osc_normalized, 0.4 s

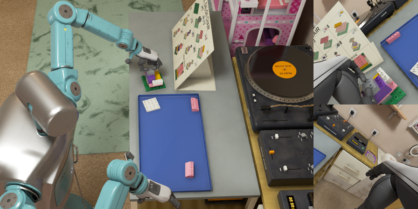R 533 -131 250, 0 0 -100, 100 0 0, 96, tips 15 -12 123, 21 106 124, 4 106 125. L 368 591 85, 2 -1 -100, -92 -39 -2, 8, tips 18 -30 106, 18 -62 108, 6 -45 63. Base. Camera 614 -725 1500, -10 62 -78, 98 18 2

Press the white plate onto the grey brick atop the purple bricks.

[0.000, 0.000, 0.000, 0.000, 0.000, 0.000, -1.00, 0.000, 0.000, 0.000, 0.000, 0.000, 0.000, 0.000, 0.000, 0.000, 0.000, 0.000, 0.000, 0.000, 0.000, 0.000, 0.59, -0.009, 0.054, 0.002, -0.009, -0.056, -0.001, 0.000, 0.003, 0.022, 0.000, 0.000, 0.000]
